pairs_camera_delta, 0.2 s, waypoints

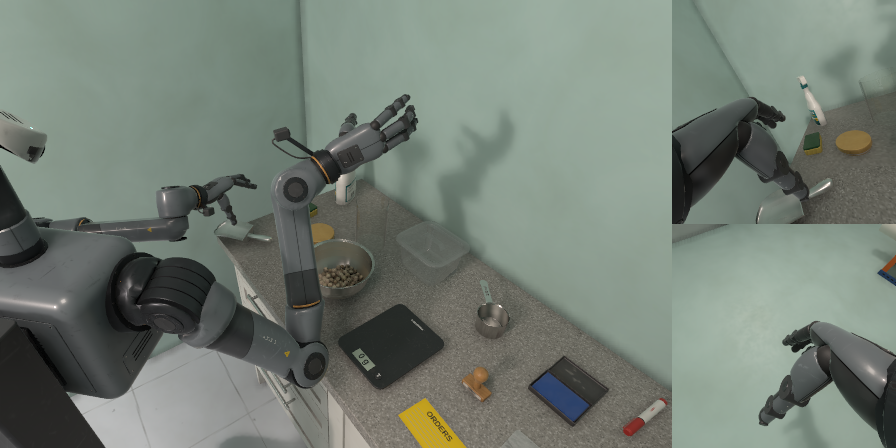R 80 -210 789, 41 -68 61, 81 -4 -59, 96, tips 17 -13 122, 29 106 124, 6 107 125, -18 107 121. L -271 -61 1204, 42 44 79, -34 89 -32, 96, tips 17 13 122, 29 -106 123, 6 -107 125, -18 -107 121. Camera 874, 0 -80 -61

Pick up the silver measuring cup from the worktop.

R: position x=-1 y=+0 z=+0 | L: position x=+0 y=+4 z=+1 rotation rx=-1.5 ry=-0.4 rz=-0.3 thumb thumb_x=+0 thumb_y=+0 thumb_z=+0 index index_x=+0 index_y=+0 index_z=+0 middle middle_x=+0 middle_y=+0 middle_z=+0 ring ring_x=+0 ring_y=+0 ring_z=+0
